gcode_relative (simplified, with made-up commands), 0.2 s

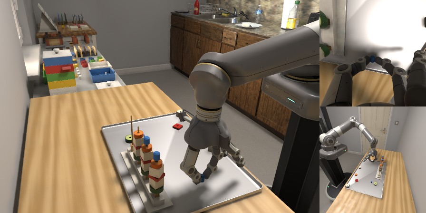R 509 212 56, 0 0 -100, -94 -34 0, 11, tips 0 -19 176, 30 115 165, 0 16 178, -30 116 163. Base. Camera 754 709 519, -22 -87 -44, -97 24 1

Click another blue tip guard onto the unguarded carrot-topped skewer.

G91 G1 X14.5 Y-10.3 Z41.5 A0.1 B0.0 C-1.2 S0.0
M100 (index) 0.0 -1.7 1.3
M100 (ring) 0.0 -5.1 3.6
